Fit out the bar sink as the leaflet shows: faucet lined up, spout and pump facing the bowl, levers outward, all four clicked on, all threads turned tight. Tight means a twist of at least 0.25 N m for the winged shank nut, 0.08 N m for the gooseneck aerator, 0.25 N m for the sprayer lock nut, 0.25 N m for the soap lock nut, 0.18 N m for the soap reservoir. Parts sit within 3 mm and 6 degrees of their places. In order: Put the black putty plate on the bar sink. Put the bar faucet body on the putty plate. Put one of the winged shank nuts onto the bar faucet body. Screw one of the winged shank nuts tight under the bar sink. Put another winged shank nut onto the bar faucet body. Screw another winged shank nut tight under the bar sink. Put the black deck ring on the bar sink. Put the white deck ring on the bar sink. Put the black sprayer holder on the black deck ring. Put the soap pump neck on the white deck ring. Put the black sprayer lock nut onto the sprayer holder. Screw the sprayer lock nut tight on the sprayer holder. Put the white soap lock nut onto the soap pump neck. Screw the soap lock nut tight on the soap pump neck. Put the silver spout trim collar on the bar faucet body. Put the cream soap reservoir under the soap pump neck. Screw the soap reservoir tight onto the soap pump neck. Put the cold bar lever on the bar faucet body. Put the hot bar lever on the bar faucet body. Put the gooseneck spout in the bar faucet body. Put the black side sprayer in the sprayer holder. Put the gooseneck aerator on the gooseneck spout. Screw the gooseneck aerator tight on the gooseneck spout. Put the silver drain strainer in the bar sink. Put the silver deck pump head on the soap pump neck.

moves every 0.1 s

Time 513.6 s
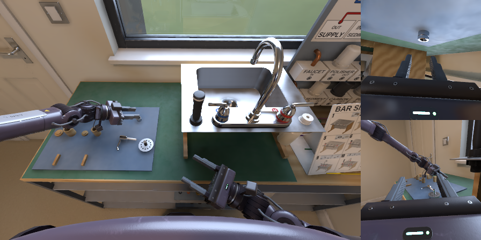C553 R507617291413481546547500588066e621590217 L449646368573553542450500587038e385561278 E500553

L501506500
L500511500
L500514500500499500500
L501516500
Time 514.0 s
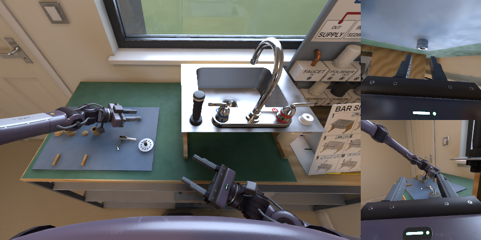C553 R507617291413481546547500588066e621590217 L450652369573553542450500586038e386564279 E500553

L500516500
L500514499
L501511499
L500507499
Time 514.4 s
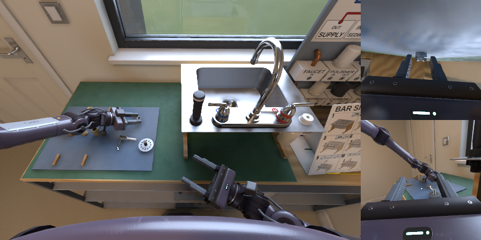C553 R507617291413481546547500588066e621590217 L450658369573553542450500586038e389568281 E500553

L500503499
L500501499
hold
hold
L500499499500500500462
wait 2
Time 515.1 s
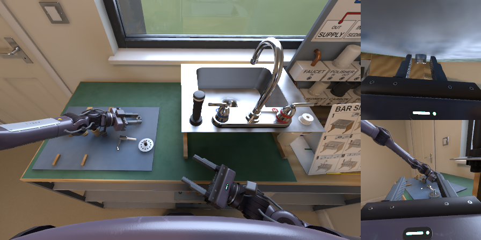C553 R507617291413481546547500588066e621590217 L449659369573553543450500586038e389569281 E500553

hold
hold
hold
hold
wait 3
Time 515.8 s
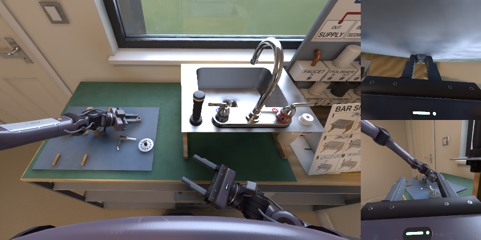C553 R507617291413481546547500588066e621590217 L449659369573553543450500586023e389569281 E500553

L501492499
L501484499
L500481499
L500484498
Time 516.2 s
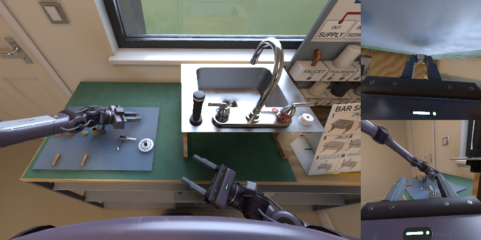C553 R507617291413481546547500588066e621590217 L449654369573553543449500586023e387566280 E500553

L501489499
hold
hold
hold
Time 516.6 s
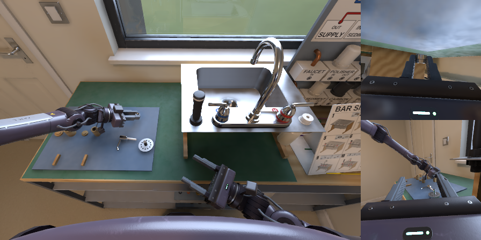C553 R507617291413481546547500588066e621590217 L450652369573553543450500586023e386564279 E500553

B500496500
B500485500
B499470501
B499457501
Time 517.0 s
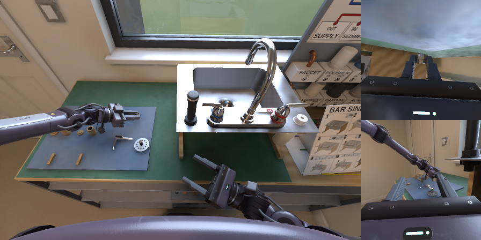C553 R509617291413481546547500588066e622589217 L451652369574553542450501586023e387564279 E500553

B499450501
B499449501
B499456501
B499468501
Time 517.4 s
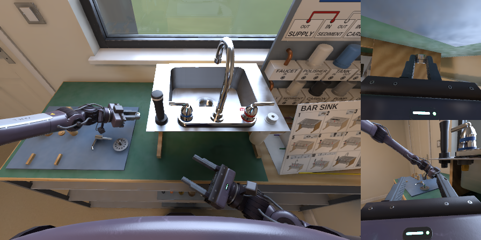C553 R507617291413480546547500588066e617590218 L449651369573554543450500586023e382564279 E500553

B500484500
hold
hold
hold
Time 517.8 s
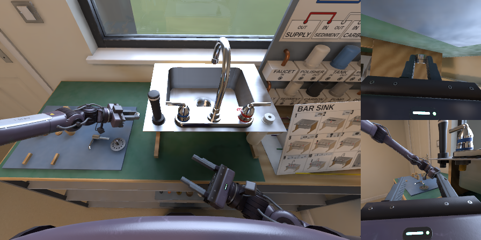C553 R507617291413481546547500588066e621590217 L449652369573553543450500586023e386564279 E500553

hold
hold
hold
hold
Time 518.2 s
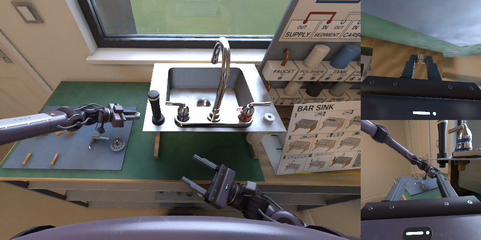C553 R507617291413481546547500588066e621590218 L449651369573553543450500586023e386564279 E500553

hold
L500498499
L502490498500502500500
L504480498500504500500
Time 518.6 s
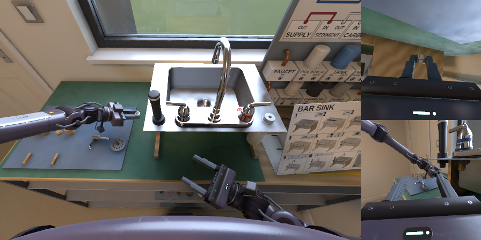C553 R508617291413481546547500588066e622590217 L450650369574553542451500587023e386563279 E500553

L506469498500507500500
L508459498500509500500
L508453497500510500500
L509450496500511500500
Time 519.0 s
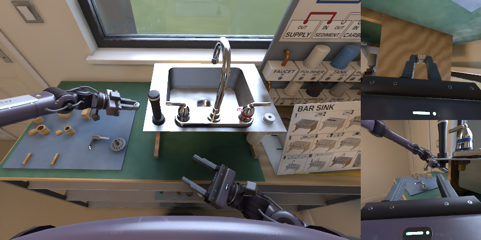C553 R507617291413481546547500588066e621590217 L453630368579553531464500593023e384555278 E500553

L509448497500512500500
L510449497500512500500
L514454497500512500500
L519460498500512500500
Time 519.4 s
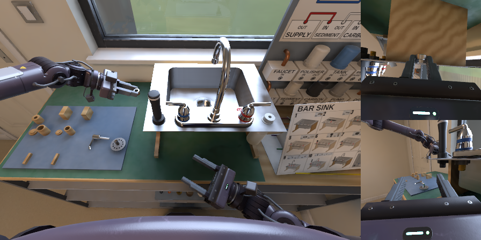C553 R507617291413481546547500588066e621590218 L458611367583553518479500598023e385546279 E500553

L528471498500511500500
L538481498500511500500
L545490498500511500500
L550495498500511500500
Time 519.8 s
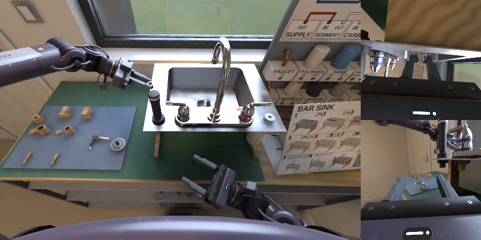C553 R507617291413481546547500588066e621590217 L476602367585553501498500600023e393542287 E500553

L551495498500511500500
L549490498500511500500
L547484498500511500500
L546480497500511500500
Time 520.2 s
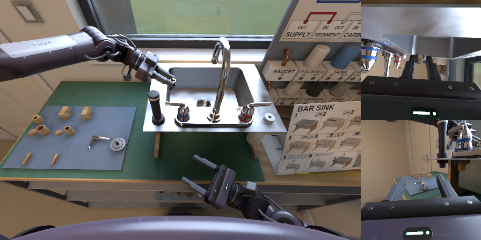C553 R507617291413481546547500588066e621590217 L498597366584553486516501599023e407540298 E500553

L546477497501511499500
L545475498501511499500
L543476497500510500500
L541478497500509500500
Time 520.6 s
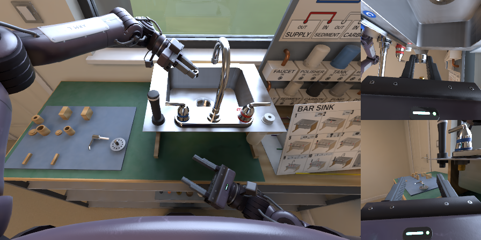C553 R507617291413481546547500588066e621590217 L517587366580553473532500595023e425537305 E500553

L536482496500508500500
L530487494500506500500
L520492494
L511496495
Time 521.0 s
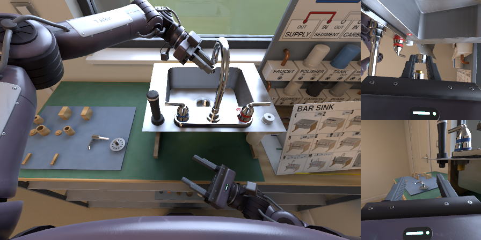C553 R507617291413480546547500588066e620590217 L529582364578553467539501592023e437536308 E500553

L503498497501500499500
hold
hold
hold
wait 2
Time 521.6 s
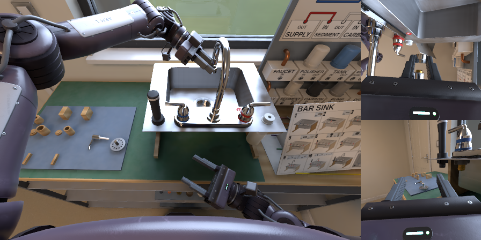C553 R507617291413481546547500588066e621590217 L530582364578553467539500592023e438537308 E500553

L498500498
hold
L498499498
hold
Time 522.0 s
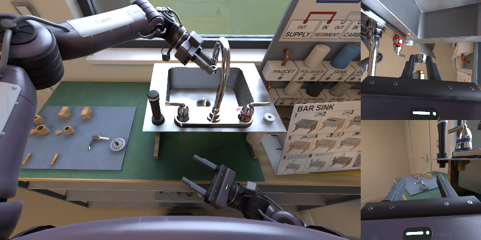C553 R507617291413481546547500588066e621590217 L530582364578553467539500592023e438537308 E500553

hold
hold
L498496498499501500500
L498492498
L498490498
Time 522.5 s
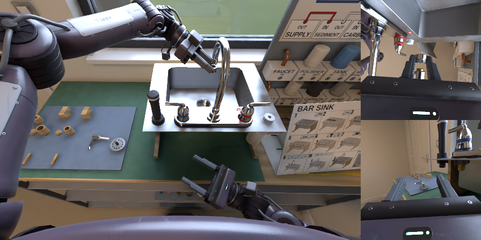C553 R507617291413481546547500588066e621590217 L530581363578553466540501592023e438536308 E500553

L498490498
L498492498500500499500
L499494498
hold
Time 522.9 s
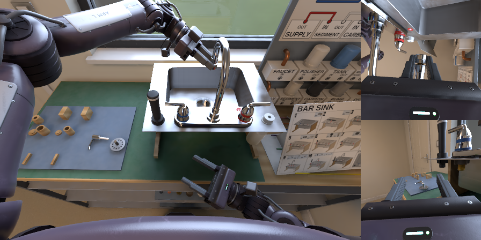C553 R507617291413481546547500588066e621590217 L530578363578553466540501592023e438535307 E500553

hold
hold
hold
L499497498500499500500
L499498498500493500500
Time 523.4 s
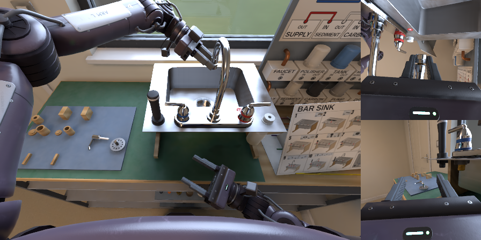C553 R507617291413481546547500588066e621589217 L530578363578553466539501592023e437534307 E500553

L499498498500487499500
L499498499500485499500
L499498498500485500500
L499498498500484500500
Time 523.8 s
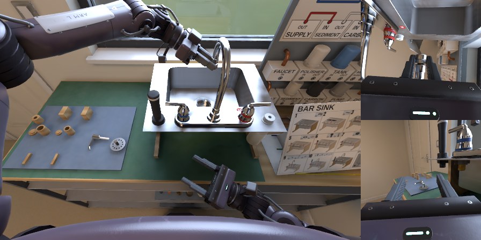C553 R507617291413481546547500588066e621589217 L530578363583553485518500598023e426534305 E500553

L499498498500485499500
L499498498500485499500
L499498498500485499500
L499497498500485499500
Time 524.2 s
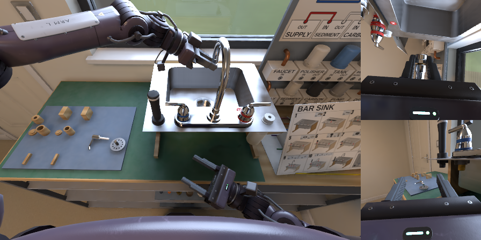C553 R507617291413481546547500588066e621589217 L530578364585552508490500600023e417535302 E500553

L499497498500486500500
L499499498500492500500
L499500498500498499500
L499501498
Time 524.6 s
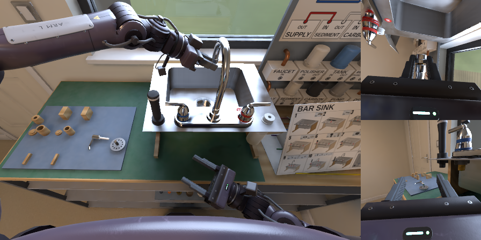C553 R507617291413481546547500588066e621590217 L530578364584552517480500598023e413536300 E500553

L499503498
hold
hold
L499501498
L499499498
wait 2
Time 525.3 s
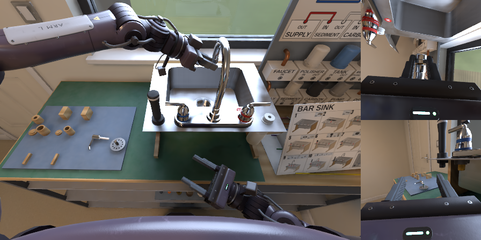C553 R507617291413481546547500588066e621590217 L530578364584552517480500598023e413536300 E500553

L499499498500500500510
L499499498499500500508
hold
L499499498500500500500
hold
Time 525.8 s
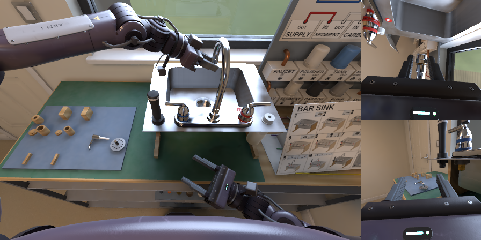C553 R507617291413481546547500588066e621590217 L530578364584552517480500598031e413536301 E500553

hold
L497502499
L495506498
L495507498
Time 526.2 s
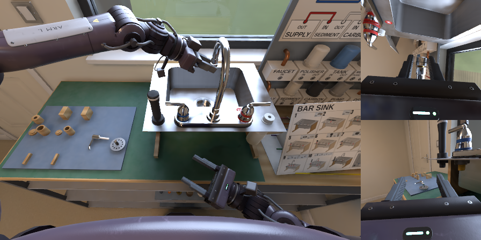C553 R507617291413481546547500588066e621590217 L529580364584552517480501598031e413536300 E500553

hold
hold
hold
L499499501
L499499503
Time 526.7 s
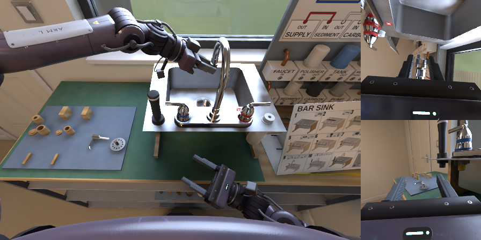C553 R507617291413481546547500588066e621590217 L528580364584552517480501598031e412537300 E500553

L507500504
L515499503e517497507
L519499504
L519499503
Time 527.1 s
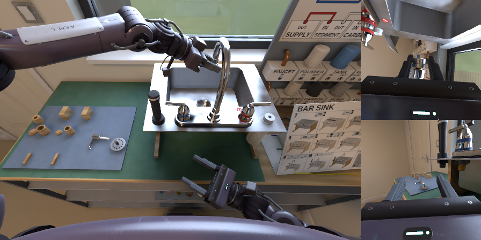C553 R507617291413481546547500588066e621590218 L534580366584552516480501598032e418536303 E500553

L512500497
L503499492
L491499491
L482498493
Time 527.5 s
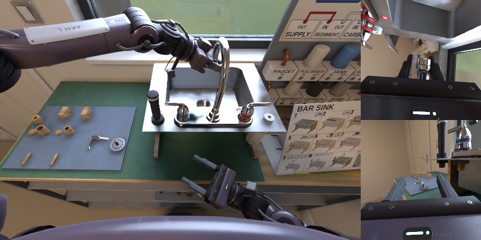C553 R507617291413480546547500588066e621590217 L537581364584552517480501598032e418536303 E500553

L479499493
L480499494
L487499499
L495499505
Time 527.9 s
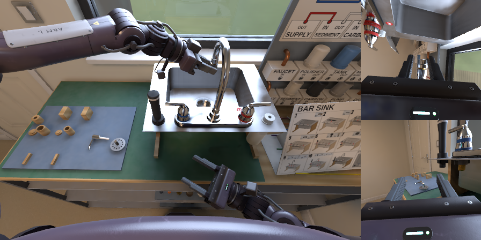C553 R507617291413481546547500588066e621590217 L529580363584552517480501598031e413536300 E500553

L506500507
L516500505
L520499504
L518499503
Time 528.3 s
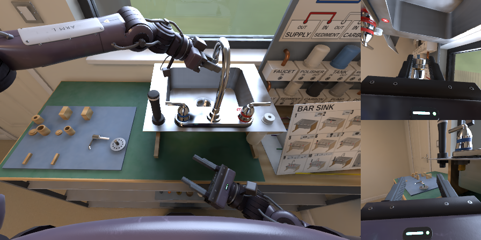C553 R507617291413481546547500588066e621590217 L534581366584552516480501598031e418536303 E500553

L511499497
L503499492
L492499491
L482498493
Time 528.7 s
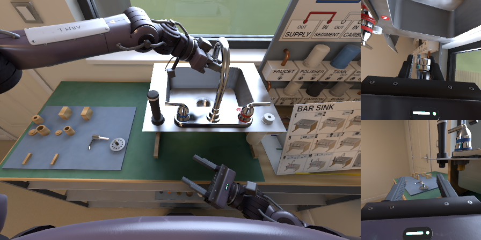C553 R507617291413480546547500588066e621590217 L536581364584552517480501598032e418536303 E500553

L478499493
L480499494
L487499499
L495499505
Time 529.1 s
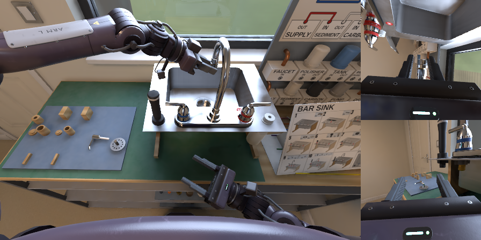C553 R507617291413481546547500588066e621590217 L529580363584552517480500598031e413537300 E500553

L506500507
L516500505
L520499504
L518499503
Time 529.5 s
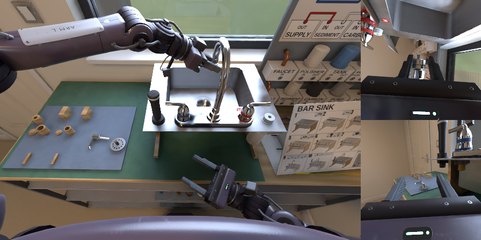C553 R507617291413481546547500588066e621590217 L534581366584552516480501598031e418537303 E500553

L512499498
L503499492
L491499490
L482498493
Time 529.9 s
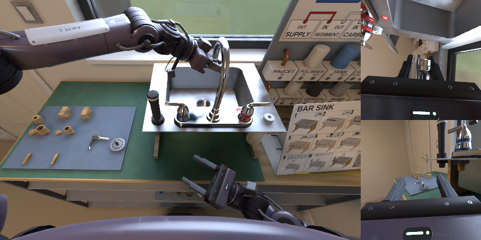C553 R507617291413480546547500588066e621590217 L536581364584552517480501598032e418537303 E500553

L479499493
L480499494e487496493
L487499499e496496497
L495499505e502500501
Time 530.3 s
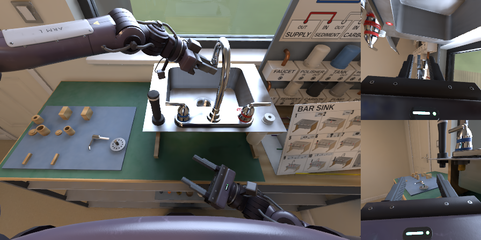C553 R507617291413481546547500588066e621590217 L529580363584552517480501598031e413536300 E500553

L506499507
L516500505
L520499504
L519499503
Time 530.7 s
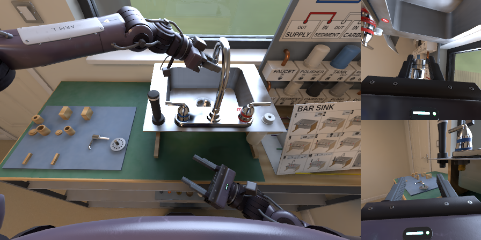C553 R507617291413481546547500588066e621590217 L534580366584552516480501598032e418536303 E500553

L511499498
L502500492
L491499490
L482498493
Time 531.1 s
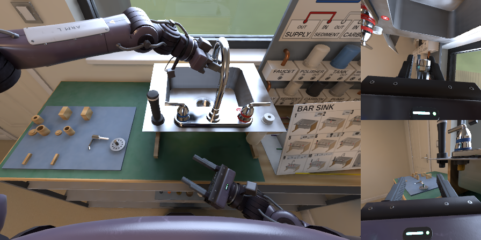C553 R507617291413480546547500588066e621590217 L536581364584552517480501598032e418536303 E500553

L479499493
L480499493
L487499497
L495499501
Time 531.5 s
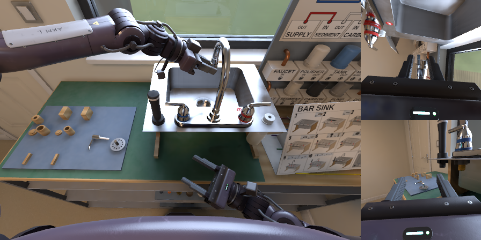C553 R507617291413481546547500588066e621590217 L529580363584552517480501598031e412536300 E500553

hold
hold
hold
hold
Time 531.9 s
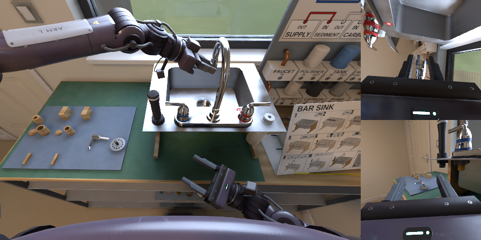C553 R507617291413481546547500588066e621590217 L529580363584552517480501598031e412536300 E500553

L498499501
L500499503
L507500503
L515500503
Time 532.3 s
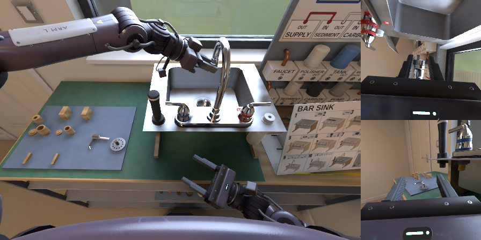C553 R507617291413481546547500588066e621590217 L530581365584552517480501598031e414536301 E500553

L519499504
L519499503
L512499498
L503499492
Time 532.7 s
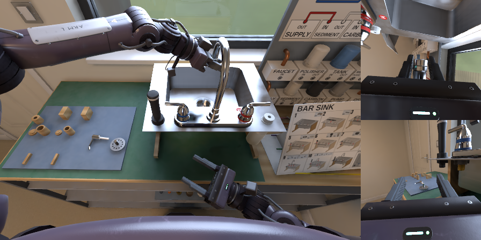C553 R507617291413480546547500588066e621590217 L537581365584552517480501598031e420537303 E500553

L491498490
L482498493
L479499493
L480499494
